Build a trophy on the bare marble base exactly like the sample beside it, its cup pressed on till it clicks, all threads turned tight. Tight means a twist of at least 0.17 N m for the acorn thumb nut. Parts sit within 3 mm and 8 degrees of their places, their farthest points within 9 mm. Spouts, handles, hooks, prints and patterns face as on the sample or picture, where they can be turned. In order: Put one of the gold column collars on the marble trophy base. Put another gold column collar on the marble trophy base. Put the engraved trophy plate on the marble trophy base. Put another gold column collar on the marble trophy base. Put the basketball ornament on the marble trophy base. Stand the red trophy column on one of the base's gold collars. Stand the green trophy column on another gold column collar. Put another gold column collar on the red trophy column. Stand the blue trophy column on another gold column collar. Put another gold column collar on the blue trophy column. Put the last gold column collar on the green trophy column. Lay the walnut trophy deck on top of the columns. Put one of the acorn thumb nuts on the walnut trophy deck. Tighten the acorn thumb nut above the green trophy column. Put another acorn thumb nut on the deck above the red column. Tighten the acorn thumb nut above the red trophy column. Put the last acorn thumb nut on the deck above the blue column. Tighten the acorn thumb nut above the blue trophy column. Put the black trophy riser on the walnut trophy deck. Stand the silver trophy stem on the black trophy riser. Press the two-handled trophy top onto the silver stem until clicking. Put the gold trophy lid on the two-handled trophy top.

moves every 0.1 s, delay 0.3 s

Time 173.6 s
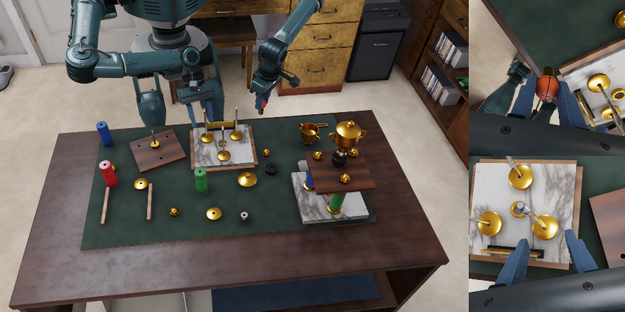C549 R472710465518588456407500463047e396649460 L521703482489599508439499421027e565626537

R452491465502489502500 L463486497500520500500
R452493464502489502500 L475486481500520501500
R451493464502489502500 L483485465500521501500
R452493463502489502500 L486485455500522500500
R453493463502489502500 L488486455500521500500
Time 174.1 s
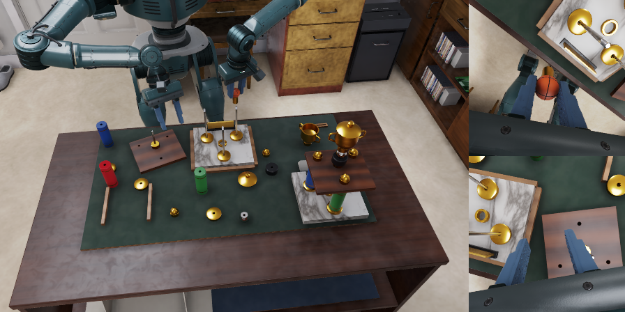C549 R450702452523590463415500447047e365639462 L499694482493599512414500449027e556620525

R453494464502490502500e470493521 L492494464499517500500
R455495466502490502500e478495517 L495505476499511500500
R457499469501490502500e483499514 L498519488499506500500
R462504472501491501500e489501510 L500530496
R473509480501493501500e496502504 L501534499
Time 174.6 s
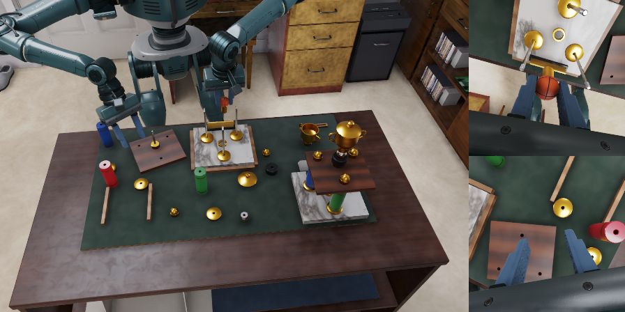C549 R424698432527592471427500432047e341635474 L492687461498599514401500484027e541620511

R484512488500496501500 L500533500
R493509495 L500529500
R498503499500500501500 L500521500
L500512501
hold
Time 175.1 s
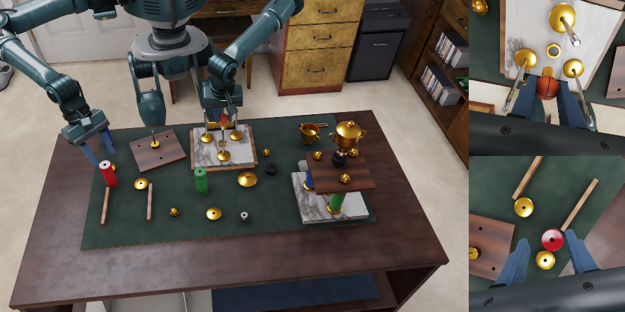C549 R408700419530592476437501423047e336636479 L492699458498599514401500489027e538628507

hold
hold
R501506499 L498505494
R502513498 L496510490
R502520498 L496513491
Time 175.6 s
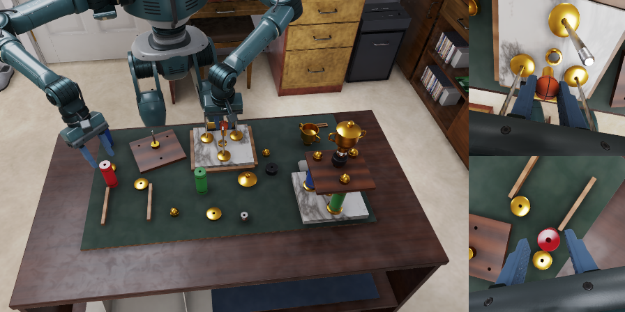C549 R407701418529593476437500422047e336636479 L491707458498599514401500489027e537631507

R501523499 L498513495
R500521500 L500511498
R500515501500499500476 L500508499
R500507500 L500507500
L500506500
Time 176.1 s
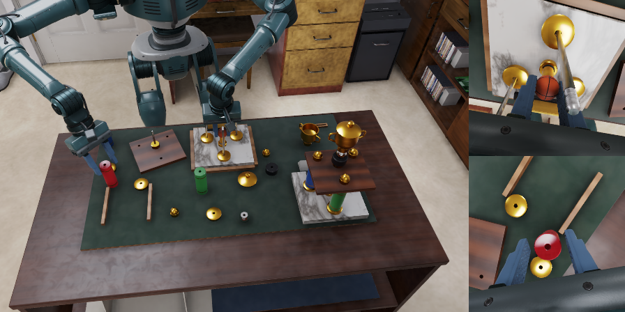C549 R408710418529593476437500422047e338638477 L490713455498599514401500489027e534635505

L500504500
hold
hold
R500500500
hold
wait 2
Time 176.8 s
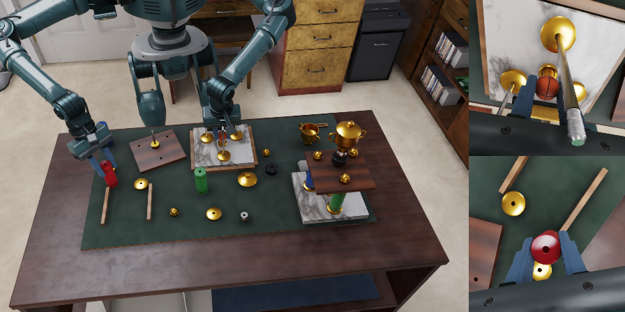C549 R408713418529593477438500422032e338640477 L490715455499599514401500489027e533637504

L500501500500500500512
R500499499 L500498500
R501494500 L500490500
R503487500 L502482499499500500500
R515484502 L512477492495502500500
R529483503 L525476483491505500500
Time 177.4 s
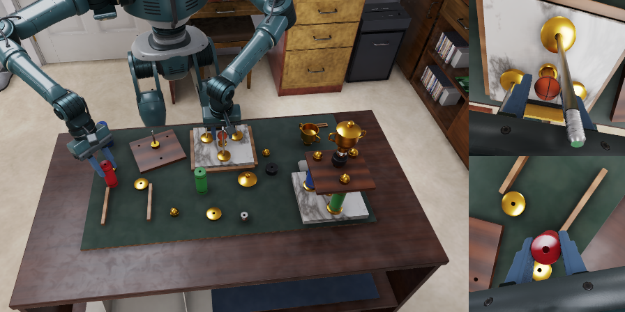C549 R408713418529593477438500422032e338640477 L490715455499599514401500489039e533637504

R545480504e522492482 L539481475486508500500e523486514
R555478506e531490477 L549488468482510500500e527490518
R559477507e536490476 L553495465480510501500
R559478508499501500500e538492478 L553499465480510502500
R558478511e539490481 L550499466481510502500
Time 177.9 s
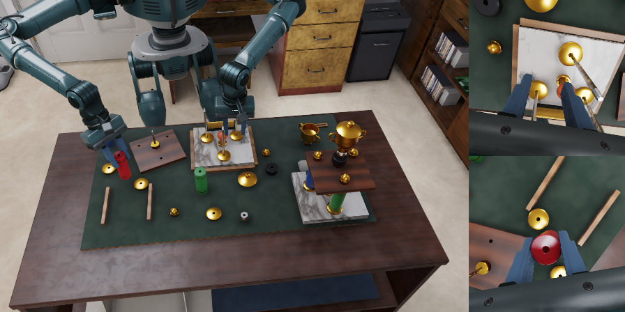C549 R419704419529593477438500422032e343637473 L500704448500600501400500496039e540630509

R558477516500500499500e542489483 L546499468482509502500
R557477522e543487486 L536499476486507502500
R554477526 L524499485490505502500
R550478531 L510499493
R547478535 L503500497
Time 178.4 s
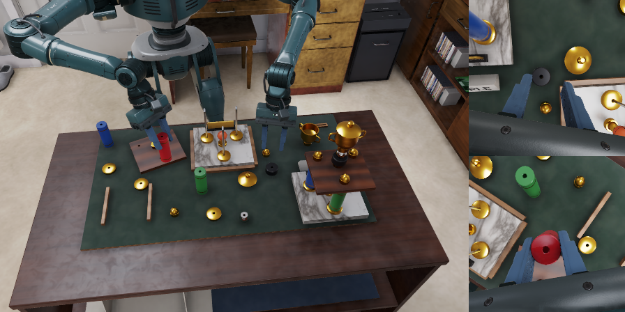C549 R454691427529593477437500422032e365632462 L531702430494593464401500516039e552633519

R545478539
R543478541
R541479541499500499500
R538481538
R529485530e531487506
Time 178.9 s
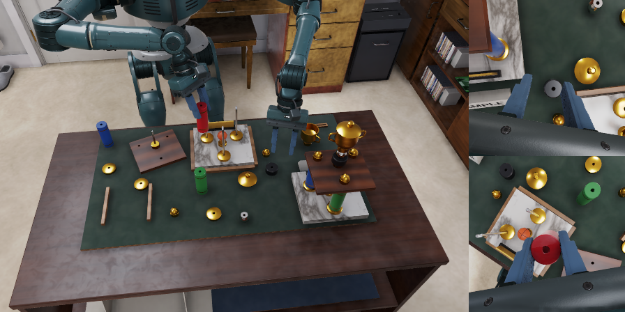C549 R480679447529593477437500422032e387625459 L535702427492591459402500519039e554636521

R519490520e521491505
R509495509e511495503
hold
R500500500
hold
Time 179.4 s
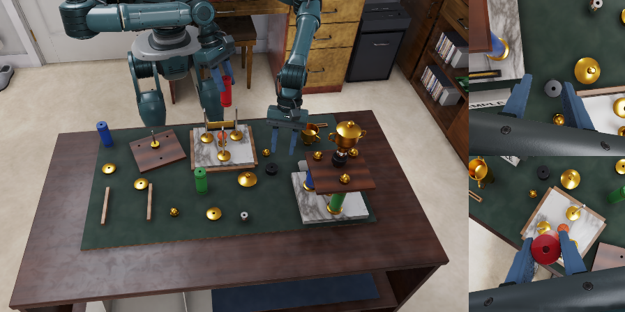C549 R495671463529593476437500422032e405618462 L535702427492591459402500519039e554635521

R502501500
R510503500
R517505500
R517508500
R511509500
R505508499500500500500
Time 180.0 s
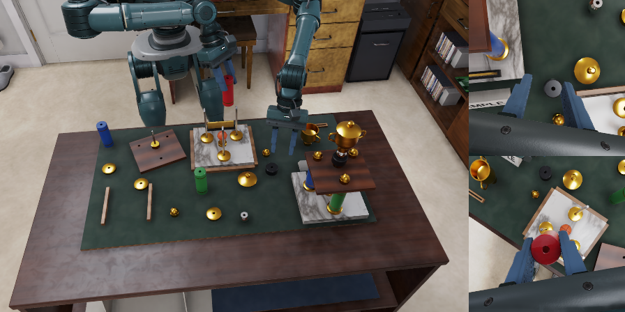C549 R497671463530593476437500422032e408618463 L535702427492591459402500519039e554635521

R502508499
R502509499
hold
hold
R502505498
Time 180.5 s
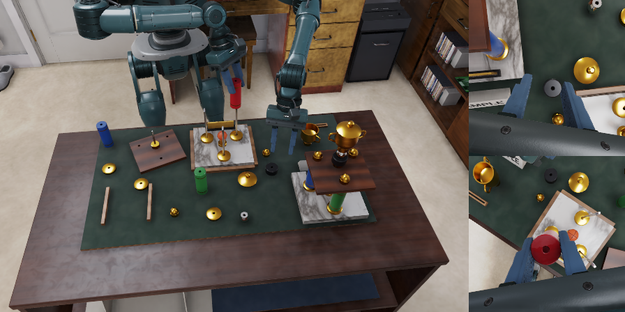C549 R501674463529593476437499422032e413620464 L535702427492591459402500519039e554635521

R502502498
hold
R503502499
R503502500
R501501501
hold
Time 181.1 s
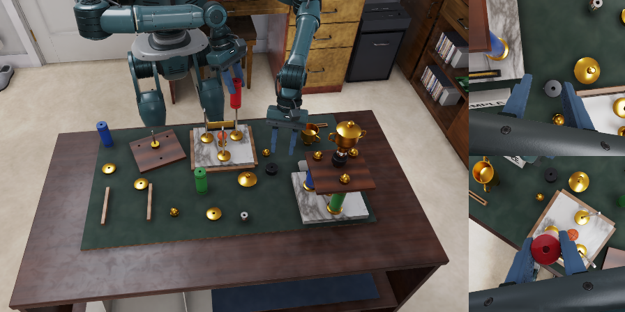C549 R502674463528593477437500422032e413620464 L535702427492591459402500519039e554635521

R499500502
R498501502
R497501502
R497501501
R498501499
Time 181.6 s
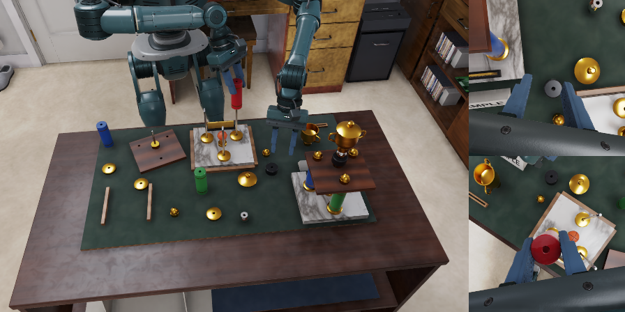C549 R502674463529592475437499422032e413620464 L535702427492591459402500519039e554635521

R499501498
R500501498
R501501499
R502501500
R501503501
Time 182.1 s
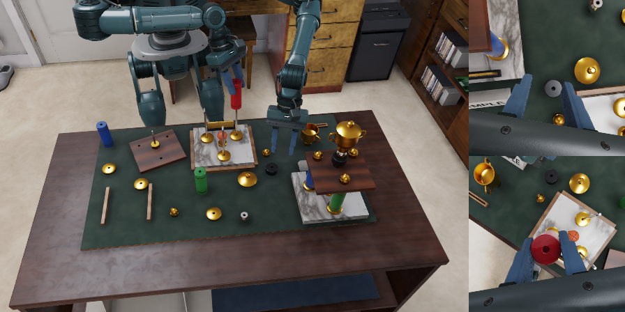C549 R502674463530593476437500422032e412620464 L535702427492591459402500519039e554635521

R499505502
R499504501
hold
R500501501
hold
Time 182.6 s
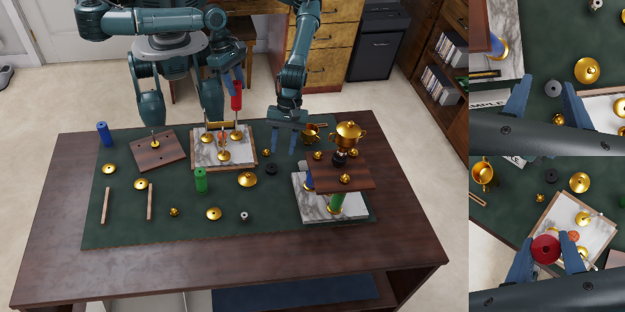C549 R502676463529593476437500422032e413621464 L535702427492591459402500519039e554635521

R500502501
R500510501
R500522501
R500536501
R500546501
R500550502
